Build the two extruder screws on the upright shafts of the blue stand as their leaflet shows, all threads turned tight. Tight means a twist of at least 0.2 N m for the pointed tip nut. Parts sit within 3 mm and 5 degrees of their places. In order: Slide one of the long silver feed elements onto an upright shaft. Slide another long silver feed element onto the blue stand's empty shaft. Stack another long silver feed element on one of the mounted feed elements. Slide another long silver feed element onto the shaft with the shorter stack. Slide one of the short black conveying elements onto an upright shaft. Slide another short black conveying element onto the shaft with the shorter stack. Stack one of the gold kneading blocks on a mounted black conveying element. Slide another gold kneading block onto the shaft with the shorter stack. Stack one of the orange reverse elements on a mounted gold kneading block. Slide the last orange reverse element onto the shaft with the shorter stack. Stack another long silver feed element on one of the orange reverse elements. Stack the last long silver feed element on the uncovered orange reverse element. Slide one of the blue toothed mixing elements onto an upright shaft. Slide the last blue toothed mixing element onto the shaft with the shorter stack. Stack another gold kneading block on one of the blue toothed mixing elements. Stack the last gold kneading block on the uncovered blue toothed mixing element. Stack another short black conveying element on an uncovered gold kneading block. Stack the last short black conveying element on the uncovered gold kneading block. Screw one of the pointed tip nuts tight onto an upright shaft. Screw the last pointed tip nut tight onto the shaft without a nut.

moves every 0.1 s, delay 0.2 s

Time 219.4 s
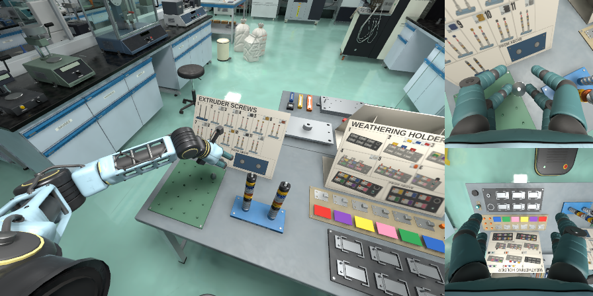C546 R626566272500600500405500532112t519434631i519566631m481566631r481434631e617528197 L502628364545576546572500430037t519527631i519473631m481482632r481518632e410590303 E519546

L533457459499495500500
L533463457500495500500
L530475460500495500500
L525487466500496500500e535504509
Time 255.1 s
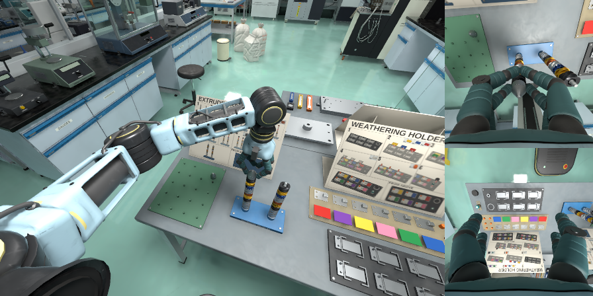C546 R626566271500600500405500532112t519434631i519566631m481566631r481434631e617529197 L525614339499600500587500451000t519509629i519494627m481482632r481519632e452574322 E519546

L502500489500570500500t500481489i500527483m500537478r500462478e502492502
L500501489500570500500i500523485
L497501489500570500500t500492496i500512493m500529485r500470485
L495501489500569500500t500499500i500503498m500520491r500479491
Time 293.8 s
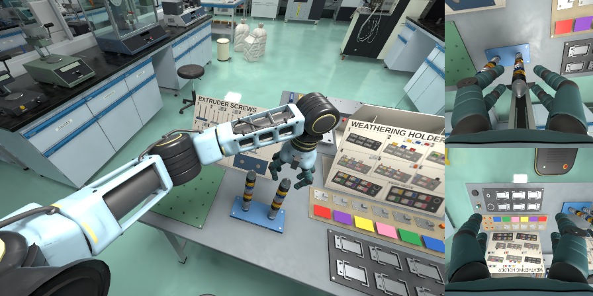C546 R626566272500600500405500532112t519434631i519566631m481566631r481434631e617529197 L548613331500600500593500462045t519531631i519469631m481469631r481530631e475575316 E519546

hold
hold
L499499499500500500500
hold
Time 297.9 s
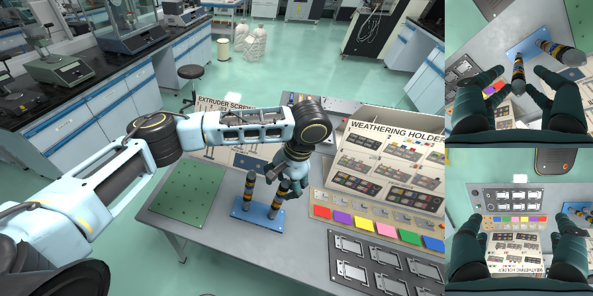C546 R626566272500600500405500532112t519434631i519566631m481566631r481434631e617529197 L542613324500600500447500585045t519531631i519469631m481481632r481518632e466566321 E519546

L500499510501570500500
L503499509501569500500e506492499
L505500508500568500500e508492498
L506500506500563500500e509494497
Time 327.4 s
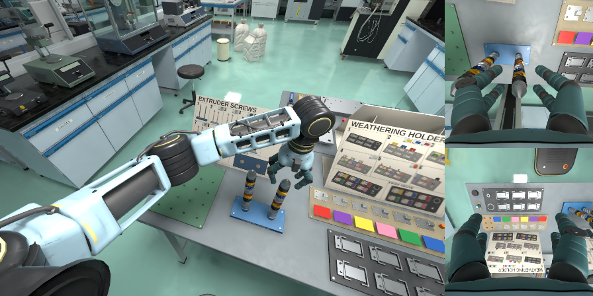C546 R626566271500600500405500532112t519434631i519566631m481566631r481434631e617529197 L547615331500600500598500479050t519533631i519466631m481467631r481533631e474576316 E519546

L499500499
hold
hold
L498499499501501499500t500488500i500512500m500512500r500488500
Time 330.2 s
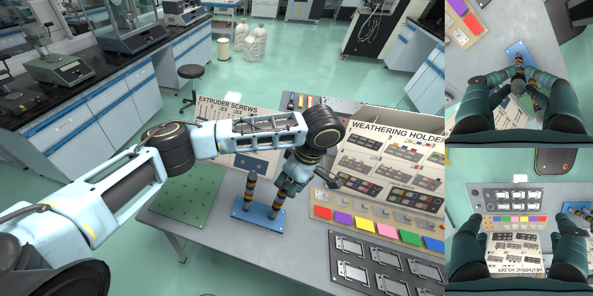C546 R626566271500600500405500532112t519434631i519566631m481566631r481434631e617529197 L549615323500600500415500447013t519516630i519487628m481481631r481518630e473570317 E519546

L487499501499566500500t500484492i500523486r500466481e491493505
L490499501499548501500t500492496i500511493m500530484r500470484
L494499502500527500500t500499500i500502499m500521491r500478491
L498500504500511500500t500505502i500493503m500511496r500489496
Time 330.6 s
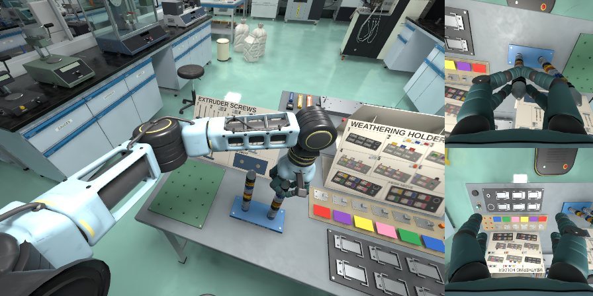C546 R626566272500600500405500532112t519434631i519566631m481566631r481434631e617529198 L545615322500600499404500529000t519508626i519498624m481483630r481518630e469569320 E519546

Lt500511504i500485505m500502499r500498499
hold
L499499501501500500500t500497499i500503499m500516494r500485494
Lt500484493i500521489m500529486r500472486
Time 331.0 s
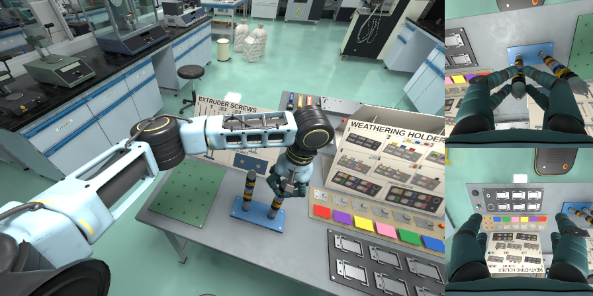C546 R626566272500600500405500532112t519434631i519566631m481566631r481434631e617529198 L544615323500600499410500544011t519516629i519489627m481481631r481519631e468568321 E519546

Lt500480490i500527484m500534481r500467481
Lt500488494i500519489r500468482
L497499500500507500500t500496498i500507497m500526487r500475488
L496499502500520500500t500502502i500498502m500517494r500484494
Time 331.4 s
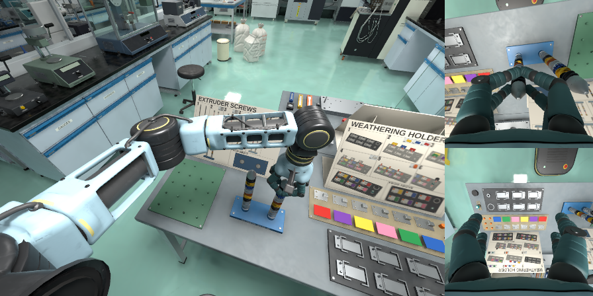C546 R626566272500600500405500532112t519434631i519566631m481566631r481434631e617529198 L544615323500600500410500544000t519508626i519497623m481482630r481517630e468568321 E519546

L494499504500537500500t500509504i500489505m500507498r500494499
L492499506500553500500t500511504i500486506m500503500r500498500
L492499507500563500500t500504501i500494502m500509497r500492497
L494500509500568500500t500490496i500512494m500524490r500478490e497492502
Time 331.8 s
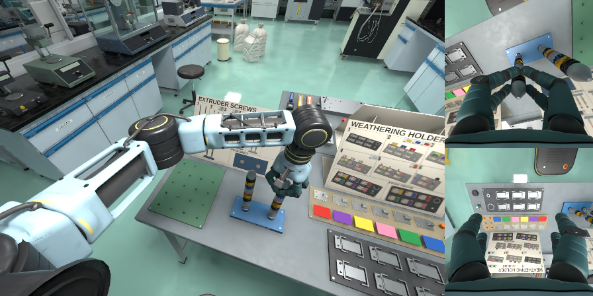C546 R626566272500600500405500532112t519434631i519566631m481566631r481434631e617529198 L543615324500600500428500569005t519513629i519492627m481481631r481518631e467567321 E519546

L496500508500558500500t500480490i500527484m500536480r500466481
L497499505501538500500
L498499502501518500500t500493496i500512493m500530484r500471485
L499499501500507500500t500499500i500502499m500522490r500479491
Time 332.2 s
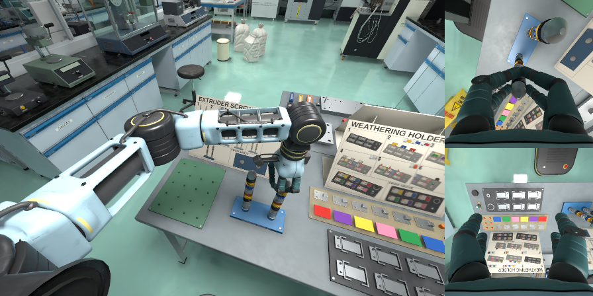C546 R626566272500600500405500532112t519434631i519566631m481566631r481434631e617529197 L541615327499600499496501600000t519508626i519497624m481482631r481517630e465565322 E519546

L499499500t500506502i500493503m500513495r500489496
Lt500511504i500485506m500503499r500498500
hold
Lt500497499i500503498m500517493r500485494
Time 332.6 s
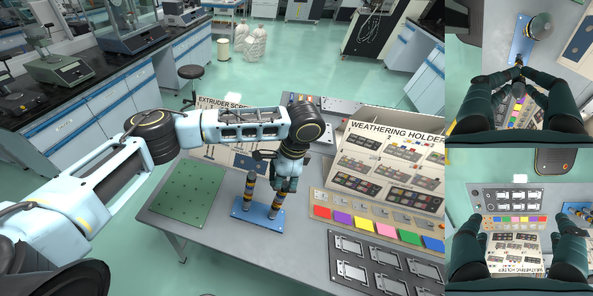C546 R626566272500600500405500532112t519434631i519566631m481566631r481434631e617529198 L541615327499600500507501600001t519511627i519494625m481481631r481518630e466565322 E519546

Lt500484493i500521488m500530485r500472486
L499500500501506499500t500481491i500527484m500535481r500467481
L500499502500519499500i500519489
L501499504500535499500t500495498i500508497m500527487r500474487
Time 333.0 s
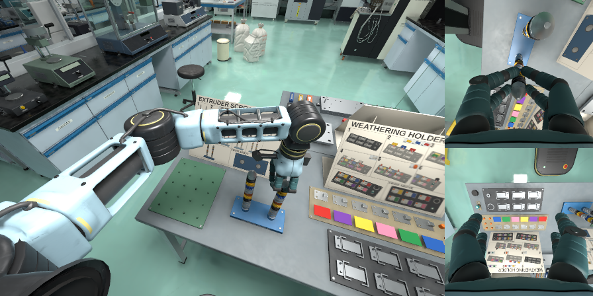C546 R626566272500600500405500532112t519434631i519566631m481566631r481434631e617529197 L541615327499600500507500600000t519508626i519497624m481481630r481517630e465565322 E519546

L504499506500552500500t500502501i500498501m500518492r500483493
L507499507500563500500t500508504i500490505m500507498r500493498
L510499505500569500500t500511504i500485506m500502500r500498500
L510499502501561499500t500505502i500492503m500507498r500493498e509495498
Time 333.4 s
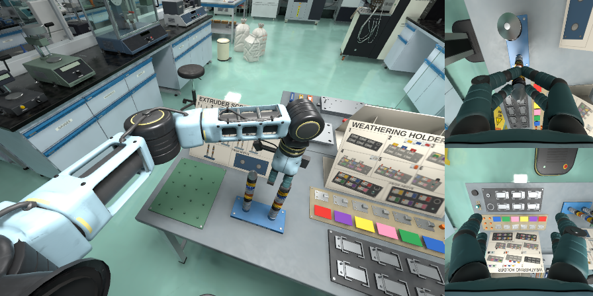C546 R626566271500600500405500532112t519434631i519566631m481566631r481434631e618529197 L542615330499600500552501585000t519510627i519496624m481483630r481517630e466565321 E519546

L506499500501541499500t500492496i500510495m500521491r500479491e505495499
L502499499500521499500t500481491i500526485m500533482r500467482
Lt500483491i500524485m500534480r500467481
Lt500492496i500513492m500531483r500469483
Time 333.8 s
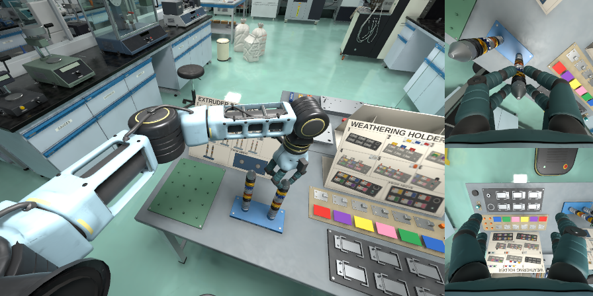C546 R626566271500600500405500532112t519434631i519566631m481566631r481434631e617529197 L544615331499600500594500534002t519511627i519493626m481482631r481518631e468563321 E519546

Lt500499500i500503499m500522490r500478490
Lt500505502i500494503m500512495r500487495
Lt500511504i500485506m500502499r500497499
Li500485505m500502499r500498499
L498498499t500512503i500484504m500496500r500504500
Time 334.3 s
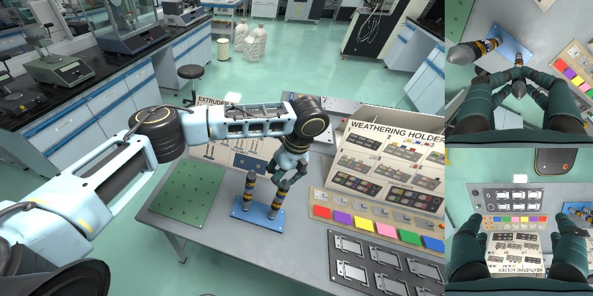C546 R626566271500600500405500532112t519434631i519566631m481566631r481434631e617529197 L545615331500600500595500531000t519510627i519496624m481483630r481518631e468562321 E519546

L498497499t500518502i500479503m500486501r500514501
Lt500521501i500477502m500480501r500519501
Lm500483500r500517500
hold
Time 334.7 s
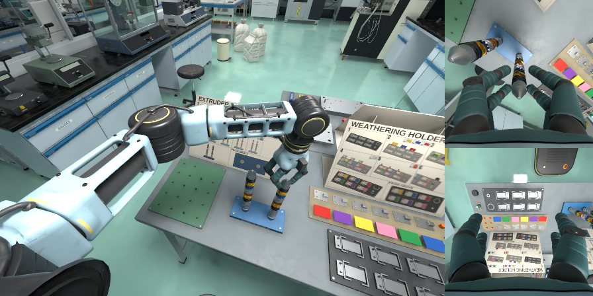C546 R626566271500600500405500532112t519434631i519566631m481566631r481434631e617529197 L544615331500600500595500531033t519526631i519477630m481477631r481524631e468562321 E519546

Lt500502500
Lm500498500
Lt500495500i500505500m500505500r500495500
L498500499501498500500i500505500r500495500
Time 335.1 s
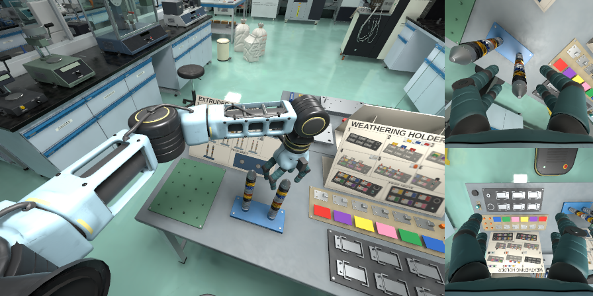C546 R626566271500600500405500532112t519434631i519566631m481566631r481434631e617529197 L544614331500600500595500531064t519541631i519460631m481461631r481540631e468562321 E519546

L498500499501496500500t500495500i500505500m500505500r500495500
L498500499500495500500t500499500i500502500m500502500r500498500
L497499499500492500500t500492499i500512498m500512498r500488498
L496499498500482500500t500498500i500503500m500502500r500498500
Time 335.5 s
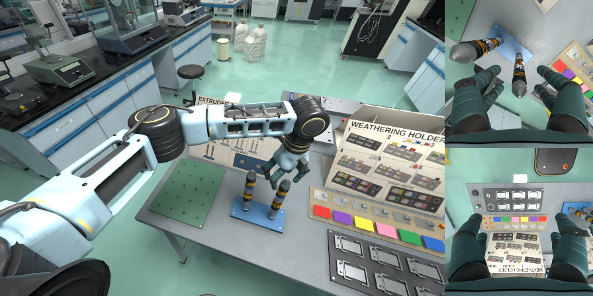C546 R626566271500600500405500532112t519434631i519566631m481566631r481434631e617529197 L544615331500600501594500534055t519536631i519464631m481465631r481536631e468562321 E519546

L494500497500468500500t500490499i500514498m500513498r500486498
L493500494500452500500t500502501i500497501m500496501r500503501
L492501493500442500500t500503500e494504501
L493500492500443500500e495503501
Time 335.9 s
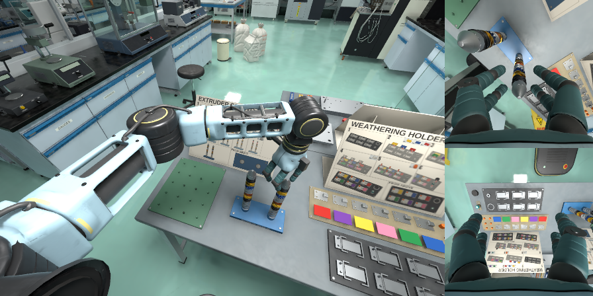C546 R626566271500600500405500532112t519434631i519566631m481566631r481434631e617529197 L543615331500600500581500559038t519529631i519474630m481474630r481527630e467563321 E519546

L495500493500452500500i500496500e497501501
L497500495500471500500
L498500497500487500500
hold
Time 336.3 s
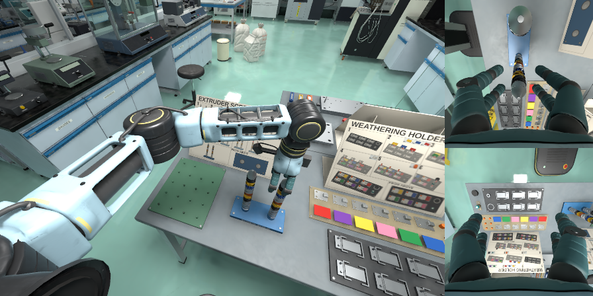C546 R626566272500600500405500532112t519434631i519566631m481566631r481434631e617528197 L542614328500600501527500596049t519533631i519468631m481468631r481532631e465564322 E519546

hold
hold
L498499500499501500500t500493500i500507500m500507500r500493500
L498499500499502500500t500488500i500512500m500512500r500488500
L499499500500503500500t500488500i500512500m500512500r500488500
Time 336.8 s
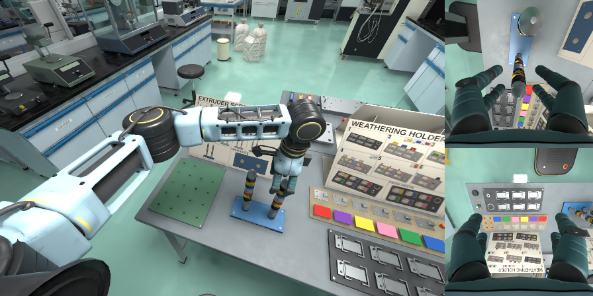C546 R626565271500600500405500532112t519434631i519566631m481566631r481434631e617528198 L541614328500600501521500598050t519533631i519467631m481468631r481532631e465564322 E519546

Lt500488500i500513500m500513500r500487500
L499500499500503500500t500489500i500512500m500512500r500488500
L499500499500503500500t500495498i500509497m500509497r500491497
L499500500500503500500t500491495i500517491m500521490r500479490
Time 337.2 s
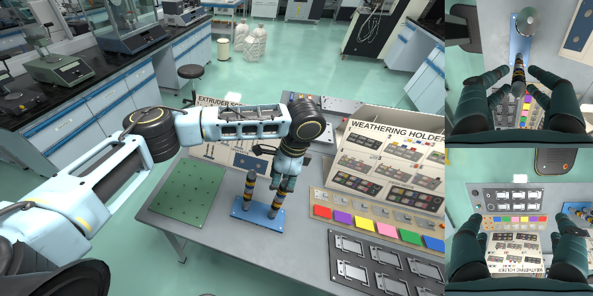C546 R626565271500600500405500532112t519434631i519566631m481566631r481434631e617528198 L541614328499600500523500597024t519520631i519479631m481480632r481520632e465563322 E519546

L499500500500503500500t500485491i500526484m500532481r500467481
L499499500500503499500t500485492i500524485m500534480r500465480
L499499500500505499500t500492496i500512493m500530483r500469483
L500499501500515500500t500499500i500503499m500522490r500478490
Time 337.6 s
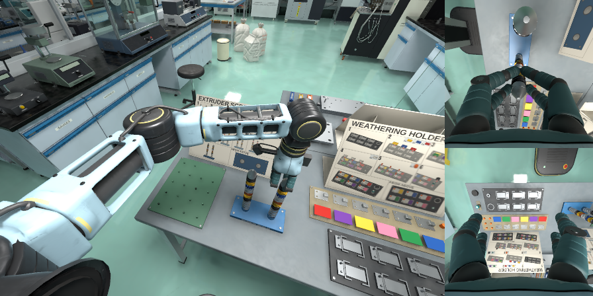C546 R626565271500600500405500532112t519434631i519566631m481566631r481434631e617528197 L542614328499600500527500596000t519508627i519497625m481482631r481518631e465563322 E519546

L501499503500528500500t500505502i500493503m500512495r500487495
L503499505500546500500t500511504i500485505m500503499r500497499
L504499506500558499500
L505499505500557499500t500498498i500503498m500516493r500484493
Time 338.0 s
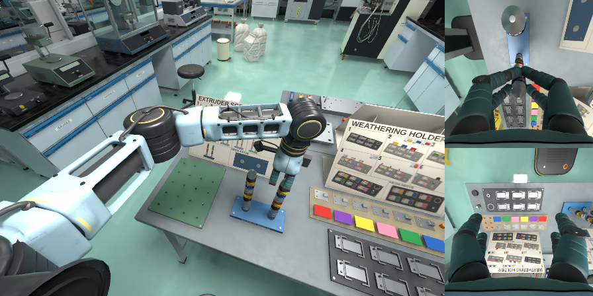C546 R626565271500600500405500532112t519434631i519566631m481566631r481434631e617528197 L542614329499600500544501590000t519510627i519496625m481482631r481518631e466563322 E519546

L505499504501548499500t500484493i500521489m500529485r500470485e507495498
L503499501501530499500t500481490i500527484m500534480r500464480e505494499
L501499498501515500500t500488494i500518489m500532482r500465481
Lt500496499i500507497m500525488r500473487
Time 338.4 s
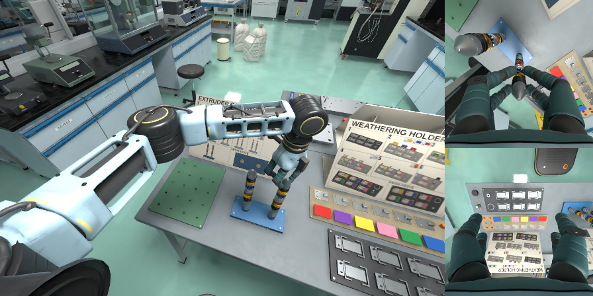C546 R626566271500600500405500532112t519434631i519566631m481566631r481434631e617528197 L544614331500600500590501543001t519511627i519493626m481483630r481519631e468563321 E519546

L499499498500501500500t500503502i500497502m500516494r500482493
Lt500509503i500488505m500506498r500492497
Lt500511504i500485506m500502500r500497499
Lt500503501i500495502m500510497r500489496
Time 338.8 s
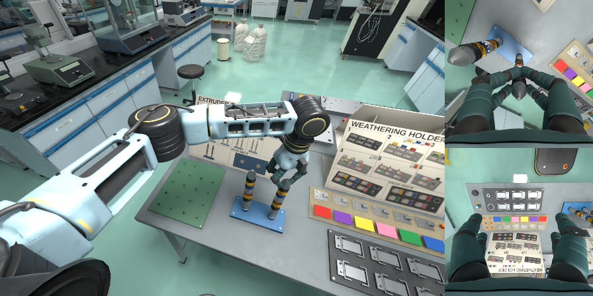C546 R626566271500600500405500532112t519434631i519566631m481566631r481434631e617529197 L544615331499600500595500531000t519509627i519496625m481483630r481518631e468562321 E519546

Lt500490496i500514493m500523490r500475489
Lt500480491i500527484m500534481r500465481
Lt500485492i500522486m500533481r500466481
Lt500493496i500511493m500530483r500469483
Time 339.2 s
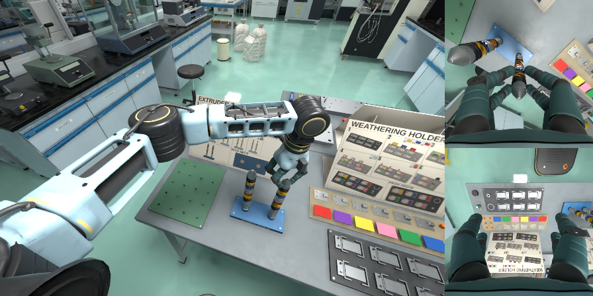C546 R626566271500600500405500532112t519434631i519566631m481566631r481434631e617529197 L545615331500600500595500531007t519514628i519490627m481483631r481519631e469562321 E519546

Lt500499500i500502499m500522490r500477490
Lt500506502i500493503m500512495r500486495
Lt500512504i500484506m500502499r500497499
Lt500508503i500488505m500505498r500494498
Lt500495498i500506497m500519492r500480491
Lt500482492i500524487m500531484r500468483
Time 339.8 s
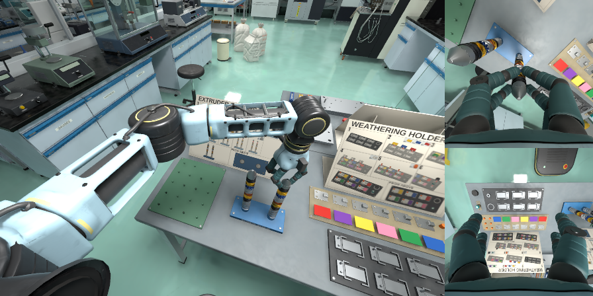C546 R626566271500600500405500532112t519434631i519566631m481566631r481434631e617529197 L545615331500600500595500531006t519514628i519491626m481482630r481519631e469562321 E519546

Lt500486493i500521488m500529485r500470484
Lt500506502i500496501m500511495r500488495
Lt500525506i500471508m500488501r500511501
Lt500529506i500462508m500477501r500522501
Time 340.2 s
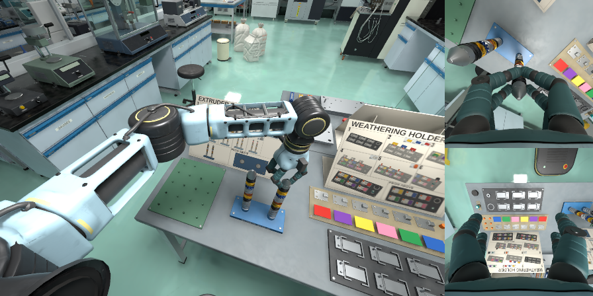C546 R626566271500600500405500532112t519434631i519566631m481566631r481434631e617529197 L545615331500600500595500531000t519508626i519497623m481483630r481518630e469562321 E519546

Lt500524503m500475501r500524501
Lt500512500m500485500r500515500
Lr500506499
Lm500499500r500501500
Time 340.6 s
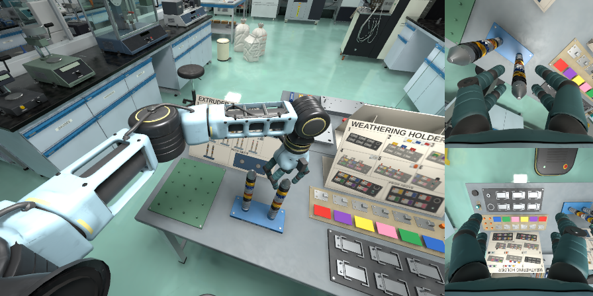C546 R626566271500600500405500532112t519434631i519566631m481566631r481434631e617529197 L545615331500600500595500531054t519536632i519466631m481465631r481535632e469562321 E519546

Lt500499500i500500499
hold
Lr500499500
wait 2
L498486499t500511500i500488501m500489500r500511500
L496471498t500513500i500487501m500488500r500513500
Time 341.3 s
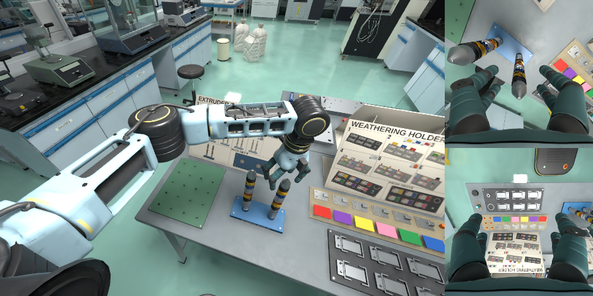C546 R626566271500600500405500532112t519434631i519566631m481566631r481434631e617529197 L545615331500600500595500531063t519540632i519460631m481459631r481540631e469562321 E519546

L487456496t500511499i500489500
L474452492
L456462488
L441478484
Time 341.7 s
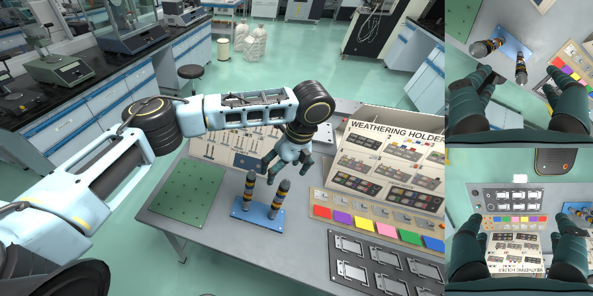C546 R626566271500600500405500532112t519434631i519566631m481566631r481434631e617529197 L542604330500600500595500531087t519552631i519449631m481449631r481552631e467558322 E519546

L432491482m500499500
L432497482e438502502
L442500484
L456500487
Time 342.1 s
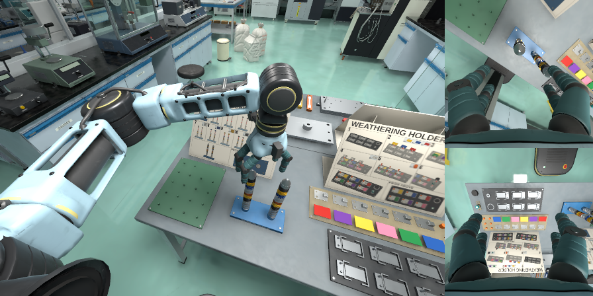C546 R626566271500600500405500532112t519434631i519566631m481566631r481434631e617529197 L522596325501600501595499531089t519553631i519447631m481447631r481553631e449556325 E519546

L473500491
L485500495
hold
hold
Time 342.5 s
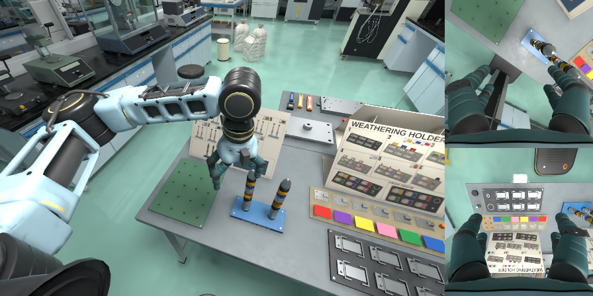C546 R626566272500600500405500532112t519434631i519566631m481566631r481434631e618529198 L508596321501600501595499531089t519553631i519447631m481447631r481553631e433557324 E519546

L498500499
hold
hold
hold
